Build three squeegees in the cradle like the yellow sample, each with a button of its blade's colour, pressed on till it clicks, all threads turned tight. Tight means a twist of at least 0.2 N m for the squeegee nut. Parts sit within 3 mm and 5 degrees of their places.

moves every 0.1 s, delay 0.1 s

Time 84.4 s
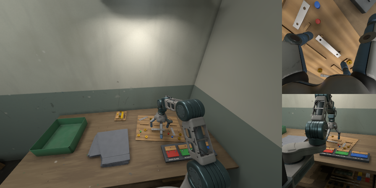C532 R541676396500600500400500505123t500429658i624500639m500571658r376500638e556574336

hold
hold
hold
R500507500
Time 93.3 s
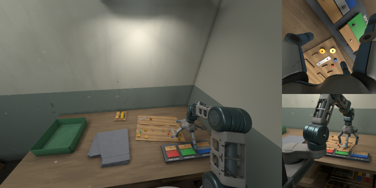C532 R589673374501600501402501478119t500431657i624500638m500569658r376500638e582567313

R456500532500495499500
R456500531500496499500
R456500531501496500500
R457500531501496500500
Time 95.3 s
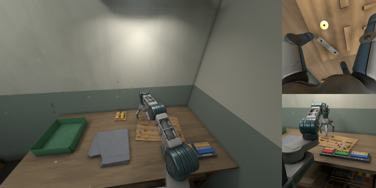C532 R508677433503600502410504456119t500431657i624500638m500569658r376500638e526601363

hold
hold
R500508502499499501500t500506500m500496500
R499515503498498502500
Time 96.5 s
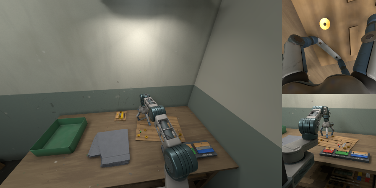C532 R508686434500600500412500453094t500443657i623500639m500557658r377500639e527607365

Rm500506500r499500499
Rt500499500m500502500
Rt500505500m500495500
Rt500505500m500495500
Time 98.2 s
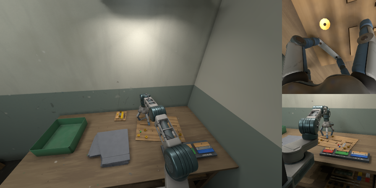C532 R508686434500600500412500453080t500451657i608500650m500550657r391500650e527607365

R500491500t500514497i496500502m500478495r503500502
R500486500t500515497i497500502m500477495r504500502
R500485500t500516497i495500503m500476494
R500489500
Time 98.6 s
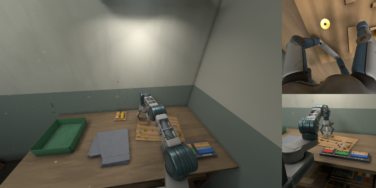C532 R508681434500600500412500453080t500451657i603500653m500550657r395500652e527605365

Ri497500501m500475494r505500502
Ri498500501r506500503
Ri498500501r506500503
hold
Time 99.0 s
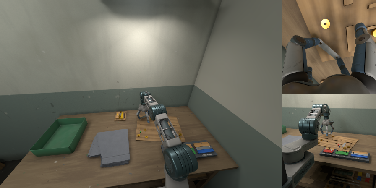C532 R508680434500600500412500453080t500451657i600500655m500550657r401500655e527604365

R500498500
R502490498
R505481494
R516481483500502500500e520476486
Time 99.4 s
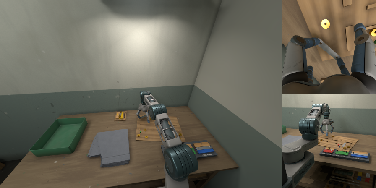C532 R509676433500600500412500453080t500451657i599500656m500550657r402500656e528601363

R527486471499504500500
R535492463499505500500
R536497460500505501500
R536499460500505501500
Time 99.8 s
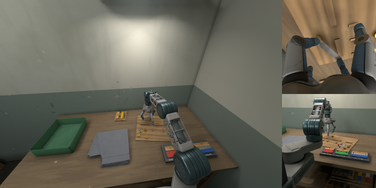C532 R521672419500600501409500459080t500451657i599500656m500550657r402500656e542587352

R537499460499506500500
R537500460499506500500
R536500460499505500500
R537500460499505500500
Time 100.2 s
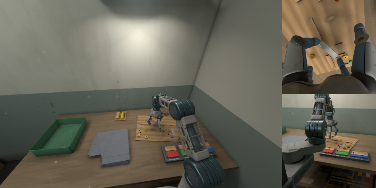C532 R537672401500600501406500467080t500451657i599500656m500550657r402500656e554576338

R537500461499506500500
R536500461499506500500
R536499460499505500500
R537499460499505500500e523489468
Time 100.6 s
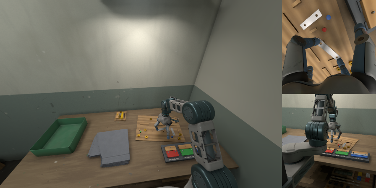C532 R552672384500600501403500475080t500451657i599500656m500550657r402500656e564568324

R537500461499505500500e522490468
R537500461499506500500e521491467
R536500461499506500500e519490468
R536500460500505500500
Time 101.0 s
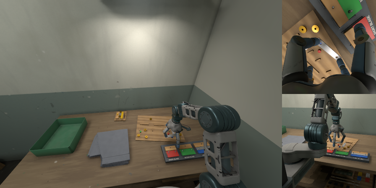C532 R568672368500600501401500483080t500451657i599500656m500550657r402500656e573564309

R536501461500505500500
R535501462499505500500
R532502465499504500500
R525503473
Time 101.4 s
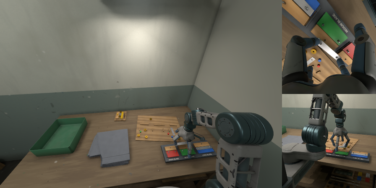C532 R583673351499600501401499490080t500451657i599500656m500550657r402500656e579560296

R518504481
R509503490
R503501497
hold
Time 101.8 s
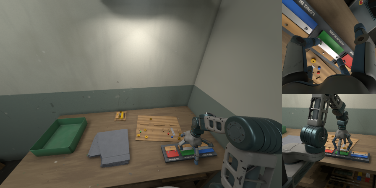C532 R587674346499600500400499490080t500451657i599500656m500550657r402500656e581560293

hold
hold
R500501500499499500500
R501503501498499500500
R501504501
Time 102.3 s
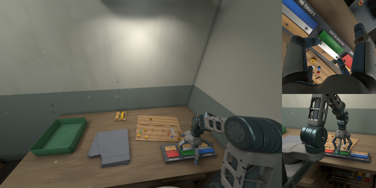C532 R587674346500600500401499489080t500451657i599500656m500550657r402500656e581560293

R501504500
R500504499
R500505500
R500507500
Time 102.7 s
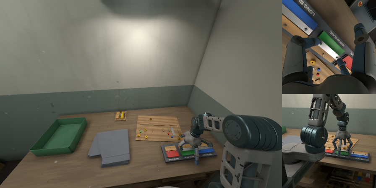C532 R588676346499600498401499489080t500451657i599500656m500550657r402500656e581561296

R500509500
R500507500
R500504500
R500502500
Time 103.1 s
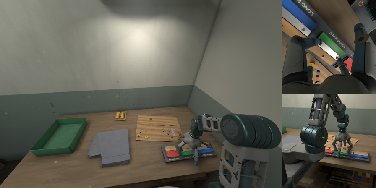C532 R588679346499600498401499489080t500451657i599500656m500550657r402500656e582562298

hold
hold
Rt500513497i501500499m500478495r498500499
R500500500t500504499i512500493m500490498r488500493
R500499500t500494500i519500488m500504500r479500487
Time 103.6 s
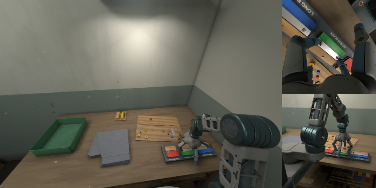C532 R588679346500600499401500489080t500451657i599500655m500550657r402500655e582562298

R500497500t500490500i519500487m500509500r481500488
R499489504500502500500t500489500i514500490m500511500r486500490
R497483509500507500500t500494500i510500492m500507500r490500492
R494485521500521500500
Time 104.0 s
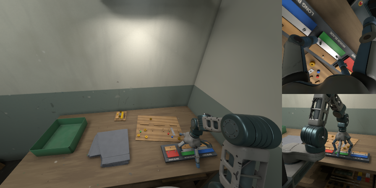C532 R587676347500600499400500492098t500441657i620500642m500558657r381500642e581561296

R491491532500534500500
R489496538500539500500
R489499538500540500500e496511528
R489499538500541500500
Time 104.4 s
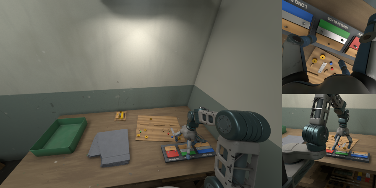C532 R584673361499600499408500539099t500441657i624500638m500559657r376500638e579563306

R489500538500541500500
R489501538500541499500
R489503538501540499500
R489504537501540499500
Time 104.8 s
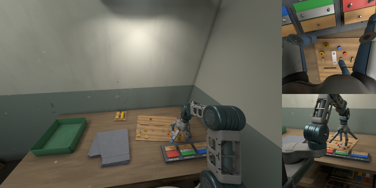C532 R579673377499600499447501585099t500441657i624500638m500559657r376500638e576568319

R490507536501538499500
R492511529501528499500
R494514519501515500500
R497509509501506500500
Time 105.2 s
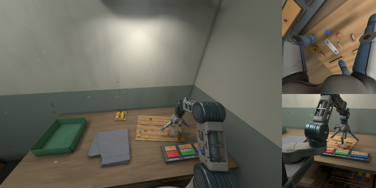C532 R576677390500600499491501600099t500441657i624500638m500559657r376500638e573573331

R499503503
hold
hold
R500507500t500505500m500495500
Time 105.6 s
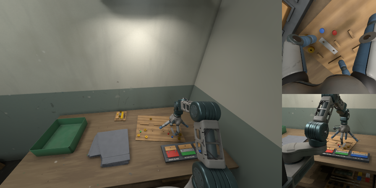C532 R575678392500600500494500600099t500441657i624500638m500559657r376500638e573573332

R500514500
R500516500500499500500t500505500m500495500
R501514499t500505500m500495500
R500510499t500507500i499500501m500489499r501500501
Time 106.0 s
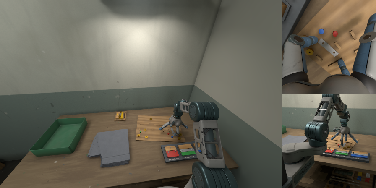C532 R575684392500600500493500600090t500446657i624500638m500554657r376500638e573576334

R500507500t500503500i500500499m500497500r500500499
R500504500t500510498i499500501m500485497r502500502
Rt500499500i501500499m500503500r500500499
hold
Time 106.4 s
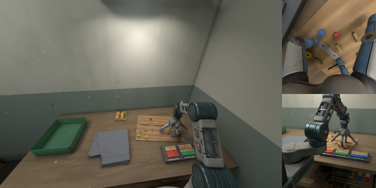C532 R575686392500600500493500600076t500452657i623500639m500547657r377500638e573577335

Rt500494502m500508502
Rt500497501m500504501
Rt500505500m500496500
Rt500505500m500495500
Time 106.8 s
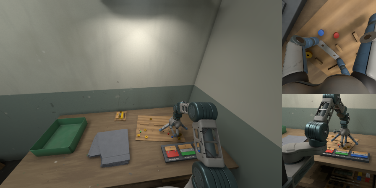C532 R575686392500600500493500600083t500449658i624500638m500551658r376500638e573577335

Rt500505500m500495500
Rt500505500m500495500
Rt500504499i499500501m500495499
Rt500507498i497500502m500490498r503500502
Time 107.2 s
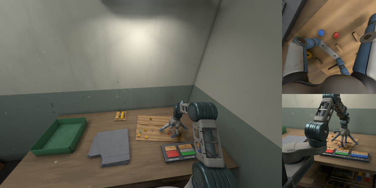C532 R575686392500600500493500600072t500455658i624500638m500546658r376500638e573577335

Rt500507499i496500504m500489498r504500504
Rt500507499i494500505m500490498r506500505
Rt500506499i493500505m500490498r507500505
Rt500507498i493500505m500489497r507500505
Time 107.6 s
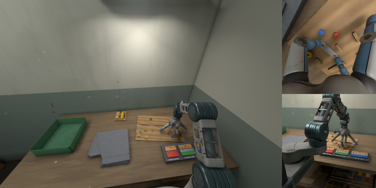C532 R575686392500600500493500600062t500459657i621500641m500541657r379500641e573577335

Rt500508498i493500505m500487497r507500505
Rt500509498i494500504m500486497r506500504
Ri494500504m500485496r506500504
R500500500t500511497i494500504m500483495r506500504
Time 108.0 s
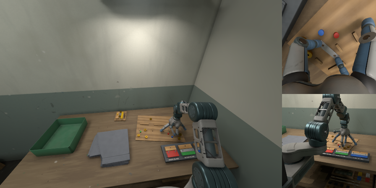C532 R575686392500600500493500600062t500459657i611500648m500541657r388500648e573577335

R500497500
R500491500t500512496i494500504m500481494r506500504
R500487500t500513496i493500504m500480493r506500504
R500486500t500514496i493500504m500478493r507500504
